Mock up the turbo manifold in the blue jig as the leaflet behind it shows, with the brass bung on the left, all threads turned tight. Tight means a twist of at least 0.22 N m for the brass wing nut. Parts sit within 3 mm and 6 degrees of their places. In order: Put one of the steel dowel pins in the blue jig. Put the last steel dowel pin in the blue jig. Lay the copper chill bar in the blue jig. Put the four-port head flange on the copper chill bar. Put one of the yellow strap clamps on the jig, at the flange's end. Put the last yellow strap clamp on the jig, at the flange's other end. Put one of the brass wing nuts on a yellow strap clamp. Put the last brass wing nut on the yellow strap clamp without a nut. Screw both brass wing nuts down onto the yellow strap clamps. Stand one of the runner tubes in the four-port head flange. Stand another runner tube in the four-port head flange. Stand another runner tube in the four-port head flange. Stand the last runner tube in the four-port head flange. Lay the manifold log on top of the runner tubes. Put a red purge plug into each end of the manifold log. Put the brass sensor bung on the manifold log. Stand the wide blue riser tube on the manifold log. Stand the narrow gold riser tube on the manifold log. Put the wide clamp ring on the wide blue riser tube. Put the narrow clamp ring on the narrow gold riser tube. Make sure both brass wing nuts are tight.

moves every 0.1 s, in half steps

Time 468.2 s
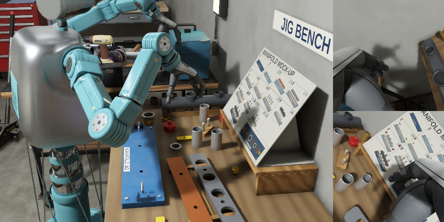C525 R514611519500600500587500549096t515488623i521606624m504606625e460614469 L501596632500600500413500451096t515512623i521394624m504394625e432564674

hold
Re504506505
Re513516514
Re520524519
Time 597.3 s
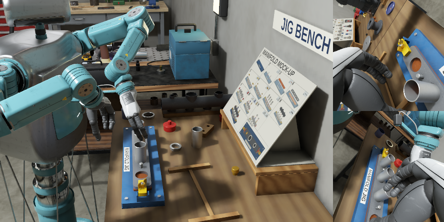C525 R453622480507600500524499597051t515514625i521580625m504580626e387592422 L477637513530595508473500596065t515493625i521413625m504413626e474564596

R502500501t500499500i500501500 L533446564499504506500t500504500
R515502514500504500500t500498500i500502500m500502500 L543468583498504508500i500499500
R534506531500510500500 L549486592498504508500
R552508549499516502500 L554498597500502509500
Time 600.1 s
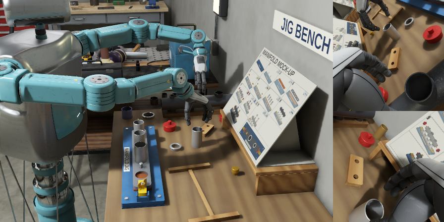C525 R529649550500600500590500544055t515512625i521582625m504582626e450597494 L536643625500600500487500599070t515496625i521410625m504410626e467587657

R501524498
R501546498t500503500i500497500m501497500
R502552501i500498500m501498500
R502544501t500509499i499494500m500497499
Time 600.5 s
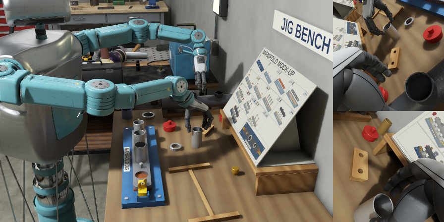C525 R529657550500600500590500545050t515515625i521580625m504580626e450601496 L536643625500600500487500599070t515496625i521410625m504410626e467587657

R500526500t500502500i500499500
Rt500508499i500494499m500496499
R500500500t500498500i500501500m500499500
Rt500501500i500498500m500498500
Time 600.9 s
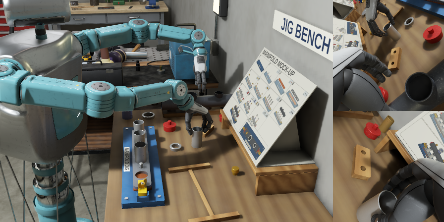C525 R529659550500600500590500545043t515519624i521576625m504577625e449603496 L536643625500600500487500599070t515496625i521410625m504410626e467587657

Rt500498500i500496500m500496500
Ri500495500
Ri500495500m500496500
Ri500496500m500496500
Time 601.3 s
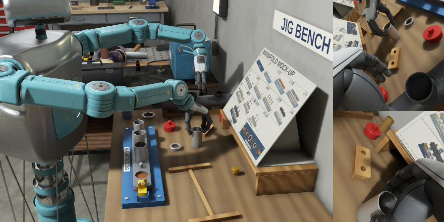C525 R529659550500600500590500544039t515518624i521571625m504573625e449603496 L536643625500600500487500599070t515496625i521410625m504410626e467587657

Ri500501500m500496500
Rm500496500
Ri500499500m500501500
Rt500507499i500494499m500499499
Rt501515498i500490498m500497499
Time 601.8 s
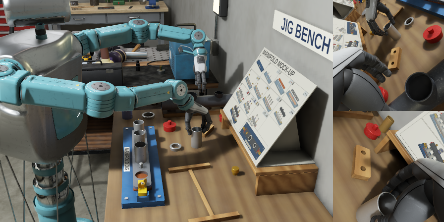C525 R529659550500600500590500544038t515518624i521570625m504571625e449603496 L536643625500600500487500599070t515496625i521410625m504410626e467587657

Rt501519497i499489498m500495499
Rm500495499
Rt501517496i499488497m500493498
hold
hold
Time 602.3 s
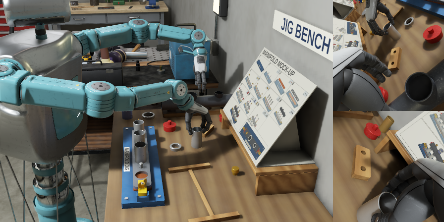C525 R529659550500600500590500544034t515521624i521569625m504570625e449603496 L536643625500600500487500599070t515496625i521410625m504410626e467587657

R497468496i500488497
R492436489
R477424470
R459438452e492462410
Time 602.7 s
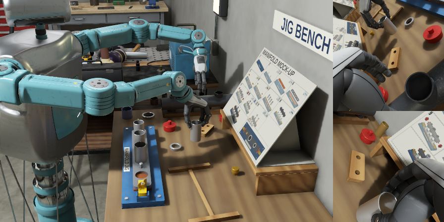C525 R527649547500600500590500544034t515521624i522569625m504570625e450598489 L536643625500600500487500599070t515496625i521410625m504410626e467587657

R445460432e481470392 L500500500
R435480420e469484385
R429492415e457494386
R427494414e451496394
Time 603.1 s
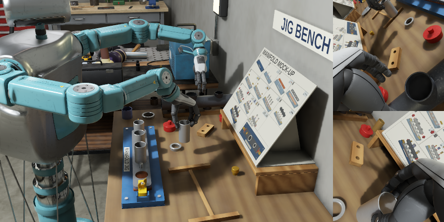C525 R514643531501600500590499544034t515520624i522569625m504570625e444594466 L536643625500600500487500599070t515496625i521410625m504410626e467587657

R427494414e444496402
R430496413e437496407
R430494413e433496416
R430494413e423496418
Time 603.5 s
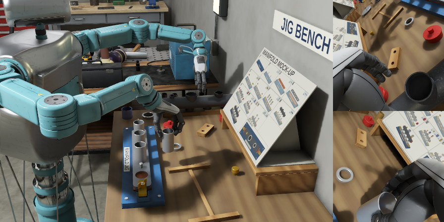C525 R499642513501600500590499544034t515520624i522569625m504570625e430593446 L536643625500600500487500599070t515496625i521410625m504410626e467587657

R429494415e420494428
R429498415e415496434
R432506418e411500441
R439518426e418506454
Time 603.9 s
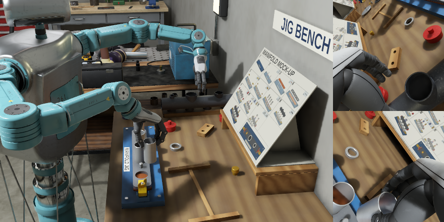C525 R484642495501600500590499544034t515520624i522569625m504570625e412593431 L536643625500600500487500599070t515496625i521410625m504410626e467587657

R461534453e447512473
R483542480e478516491
R497528496e495508497
Re500502500
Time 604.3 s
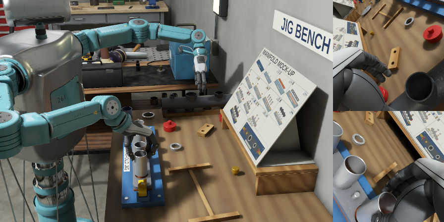C525 R479649489500600500590500545034t515520624i522569625m504570625e405595428 L536643625500600500487500599070t515496625i521410625m504410626e467587657

R500500500
hold
hold
R502502501
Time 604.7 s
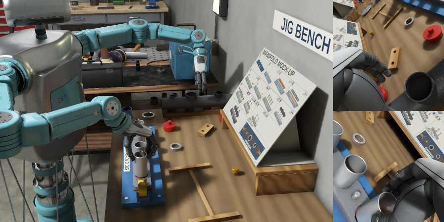C525 R479649489500600500590500544034t515520624i522569625m504570625e405595428 L536643625500600500487500599070t515496625i521410625m504410626e467587657

R501506503499500497500
R501508503
R500506500
R500506500
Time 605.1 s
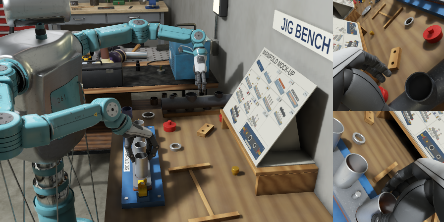C525 R479651489501600500590499545034t515520624i522569625m504570625e405596428 L536643625500600500487500599070t515496625i521410625m504410626e467587657

R500508500
R500508500
R500506500
R500506500
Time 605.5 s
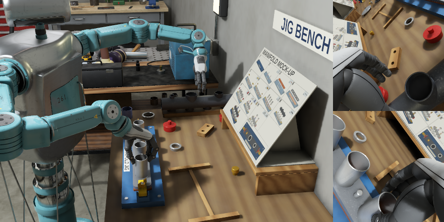C525 R479652489501600500590499545034t515520624i522568625m504570625e405597428 L536643625500600500487500599070t515496625i521410625m504410626e467587657

R500508500
hold
hold
Rt501522495i499486496m501492498 L500522500
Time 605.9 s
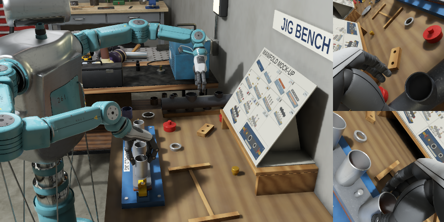C525 R479653489501600500590499545034t515520624i522568625m504570625e405597428 L536643625500600500487500599070t515496625i521410625m504410626e467587657

R500502500t501521495m501493498 L500542500
Rt500507499i500495499m500497499 L500552500
Rt500499500i500501500m499501500 L499552502
Rt500499500i500502500m500502500 L499552502
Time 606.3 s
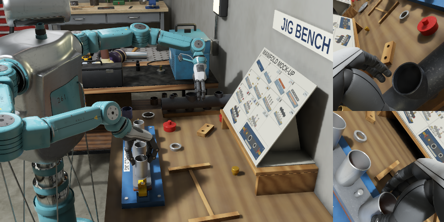C525 R479653489501600500590499544037t515519624i522570625m503571625e405597428 L536654626500600500487500599070t515496625i521410625m504410626e467591656

Rt500498500i500502500m500502500 L500552500t500498500i500503500m500503500
Rt500498500i500502500m500502500 L500546500t500496500m500501500
Rt500495500i500507500m500506500 L500538500t501484499i500510500m500505499
Rt500495500i500508500m500507500 L500522500t500499500i500501500m500501500
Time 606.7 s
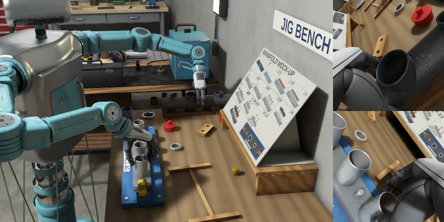C525 R479653489501600500590499545045t515515624i522575625m504576625e405598428 L536663625500600500487500599056t516487624i521417625m504414625e468596655

Rt500497500 Lt500488499i500508499m500506499
Lt499506500i500497500m501500500
Ri499502500 Lt499500500i500502500m500502500
Li501500500m500505500
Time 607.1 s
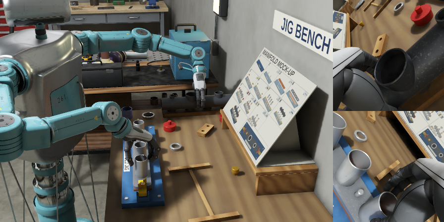C525 R479653489501600500590499545051t515513624i521579625m504579625e405598428 L536664625500600500487500599056t515488624i521417625m504416625e468597654

Lt500501500i501500500m500505500
Lt500501500i500499500m500505500
Lt501487499i499509500
Lt502473495i499518498m500508498
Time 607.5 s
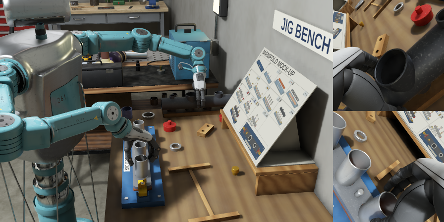C525 R479653489501600500590499544052t515513624i521580625m504579625e405598428 L536664625500600500487500599050t515484624i521420626m504419625e468597654

Lt503464490i499524495m500511497
Lm500512497
Lt503465489i499526494m500515497
hold
hold
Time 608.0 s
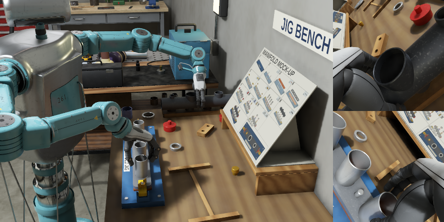C525 R479653489501600500590499545052t515513624i521580625m504579625e405598428 L536664625500600500487500599045t515482624i520422625m504421625e468597654

hold
hold
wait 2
L498494499
L498492499
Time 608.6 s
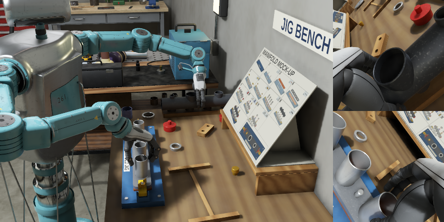C525 R479653489501600500590499544052t515513624i521580625m504579625e405597428 L535664625500600500487500599046t515482624i520422625m503421625e468597655

hold
L501492498
hold
hold
R498468499 L498484499
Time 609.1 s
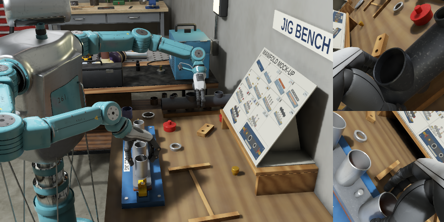C525 R479653489501600500590499544052t515513624i521580625m504579625e405597428 L536664625500600500487500599046t515482624i520422625m503421625e468597655

R496438495 L498476499
R486422488 L500464500
R472422477 L498456499e499472506
R453430460 L498438499
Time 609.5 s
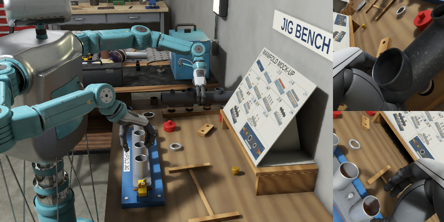C525 R476637486501600500590499545052t515513624i521580625m504579625e401592426 L536658625500600500487500599046t515482624i520422625m503421625e467594656

R437442448 L495428497t502465489i500524495
R430450440 L485426490
R430452440 L471430483
R437458448 L450444470
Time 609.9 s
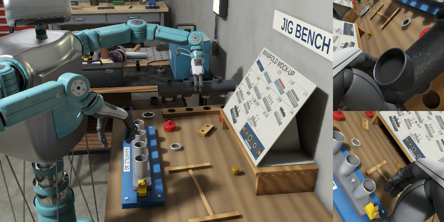C525 R462626474502600500590499544052t515513624i521580625m504579625e383588422 L531644623501600500487500599046t515482624i521422625m503421625e464587661

R448466458 L433462459500502500500
R471480474 L425480448500510500500
L430488440499520502500e479488519
L439490431499530502500e501490498
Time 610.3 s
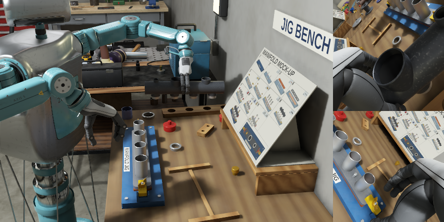C525 R456622469501600500590499545052t515513624i521580625m504579625e374588421 L517641612500600500496500600046t515482624i521422625m504421625e457584668

R500502500 L449486425500536500500e514492485
L453484420500538500500e524492474
L459480417497538501500e532488464
L464480417497538501500e536484456
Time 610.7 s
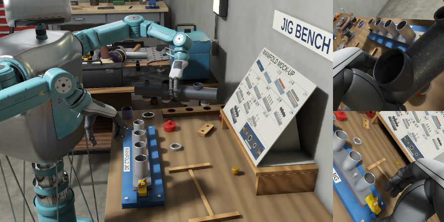C525 R456622469501600500590499544052t515513624i521580625m504579625e374588421 L507639595500600500524500597046t515482624i521422625m504421625e461583663

L465482415500538500500
L463482414500538500500
L462482416500540500500
L463482418500538500500e534490437
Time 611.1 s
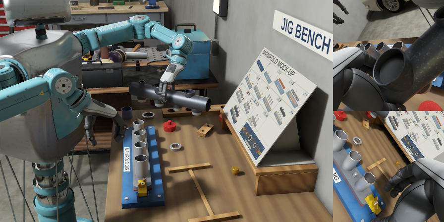C525 R456623469501600500590499544052t515513624i521580625m504579625e374588421 L500637577500600500550499586046t515482624i521422625m504421625e469581652

L464482417499538502500e534488430
L465482415497538501500e532490424
L464482417498538499500e529494421
L464480417498538499500e525496416
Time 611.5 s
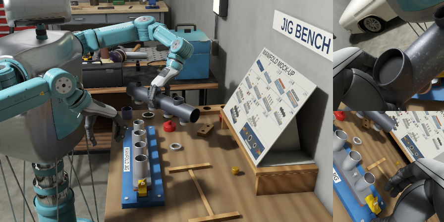C525 R456623469501600500590499544052t515513624i521580625m504579625e374588421 L493634559500600500572500569046t515482624i521422625m504421625e476579636

L463482418500538500500e520494407
L464482417500538500500e515496404
L464482417500538500500e508494401
L464484417500538500500e501496397
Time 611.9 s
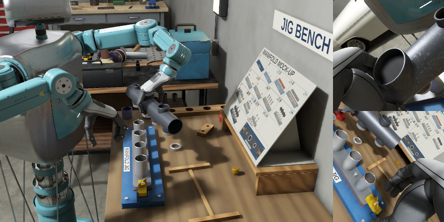C525 R456623469501600500590499544052t515513624i521580625m504579625e374588421 L485632541500600500589500546046t515482624i521422625m504421625e480579616

L464480417498538499500e494498394
L463484418498536499500e486502394
L467488423498534499500e479502395
L474504440500530500500
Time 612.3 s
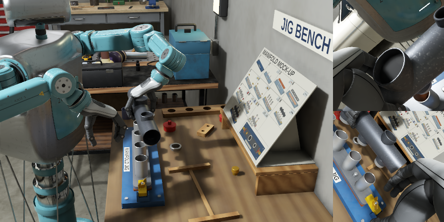C525 R456623469501600500590499544052t515513624i521580625m504579625e374588421 L478631524500600500598500521046t515482624i521422625m504421625e477580593

L481520459500526500500
L490528479500516500500e489534461
L496526494e498534486
L499514502
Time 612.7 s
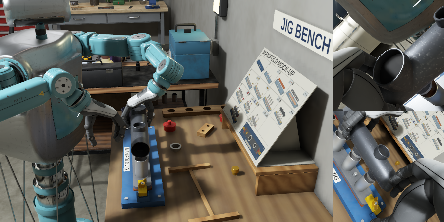C525 R456623469501600500590499545052t515513624i521580625m504579625e374588421 L476637520499600500599501511046t514482624i521422625m504421625e474586583

L499500502499500497500
hold
hold
hold
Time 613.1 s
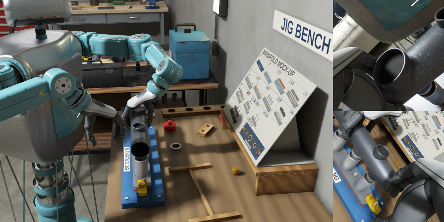C525 R456623469501600500590499544052t515513624i521580625m504579625e374588421 L476638520500600500599500511046t514482624i521422625m504421625e474587584

hold
hold
L499496502
hold
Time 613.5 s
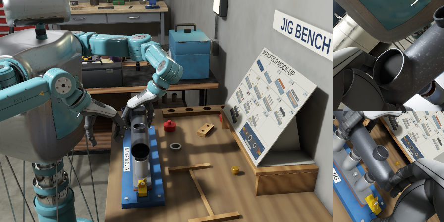C525 R456623469501600500590499544052t515513624i521580625m504579625e374588421 L476638521500600500599500511046t514482624i521422625m504421625e474587584

L499496502
hold
hold
L497500501498500504500
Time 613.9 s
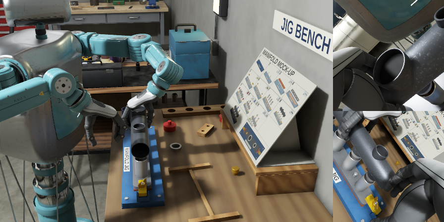C525 R456623469501600500590499544052t515513624i521580625m504579625e374588421 L476638521500600500599500511046t514482624i521422625m504421625e475587584

L497506501
L499504502496500503500
L500498500
L498496499
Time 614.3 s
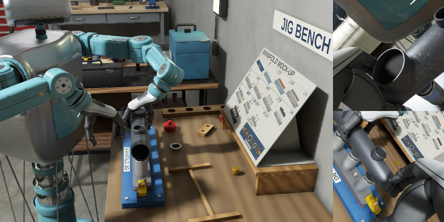C525 R456623469501600500590499544052t515513624i521580625m504579625e374588421 L476640521498600498599502511046t514482624i521422625m504421625e475589585

L498498499
L498500499
L500500500
L500500500
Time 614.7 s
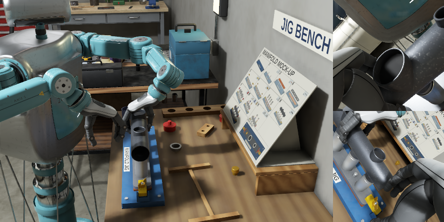C525 R456623469501600500590499544052t515513624i521580625m504579625e374588421 L476642521498600498599502511046t514482624i521422625m504421625e475589585

L499502502
L497502501
L498502499
L500500500e499514497
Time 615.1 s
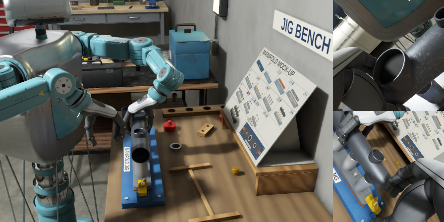C525 R456623469501600500590499544052t515513624i521580625m504579625e374588421 L476643521499600498599502511046t514482624i521422625m504421625e475590585

L500500500
hold
hold
L497500501t502473493i500519496m501511497
Lt500491498i500506499m500504499
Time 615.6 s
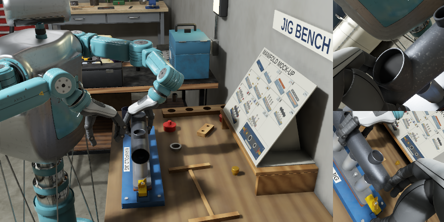C525 R456623469501600500590499544052t515513624i521580625m504579625e374588421 L476644521499600498599502511046t514482624i521422625m504421625e475593585

L499500502t500501500i500499500m500499500
Lt500501500i500498500m500498500
Lt500501500i500498500m500498500
Lt500501500i500498500m500498500
Lt500505500i500495500m500495500
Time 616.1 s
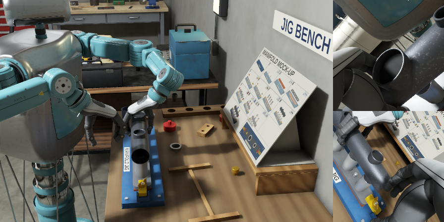C525 R456623469501600500590499544052t515513624i521580625m504579625e374588421 L476644521498600498599502511052t514486624i521419625m504418625e475593585

Lt501512500i500490500m500491500
Lt501509500i500493500m500493500
Lt501504500i500498500m500498500
L500494500
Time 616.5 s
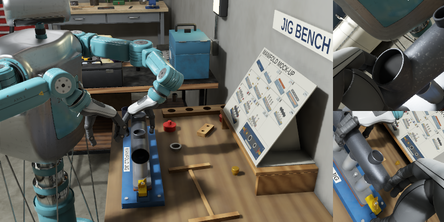C525 R456623469501600500590499544052t515513624i521580625m504579625e374588421 L476644521498600498599502511069t515495624i521411625m504411625e475593585

L500468500
L500436500500498500500
L500418500500496500500
L501418503502492501500
